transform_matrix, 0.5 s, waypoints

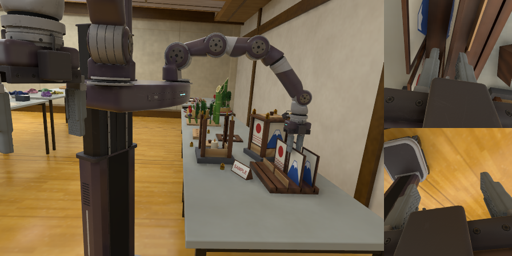R 239 -499 349, 0 0 -100, 0 -100 0, 94. L 545 372 155, 0 1 -100, -87 -49 -1, 28. Base. Camera 570 -701 443, -42 88 -22, 89 44 5
right matrix: 1.000 0.000 -0.002 0.239 0.000 -1.000 0.001 -0.499 -0.002 -0.001 -1.000 0.349; gripper: 0.094
left matrix: 0.487 -0.873 0.004 0.545 -0.873 -0.487 0.006 0.372 -0.003 -0.006 -1.000 0.155; gripper: 0.028
base: 0.000 0.000 0.000

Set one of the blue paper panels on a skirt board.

right matrix: 1.000 0.000 -0.001 0.239 0.000 -1.000 0.001 -0.499 -0.001 -0.001 -1.000 0.349
left matrix: 0.487 -0.873 0.004 0.545 -0.873 -0.487 0.006 0.372 -0.003 -0.006 -1.000 0.166; gripper: 0.000
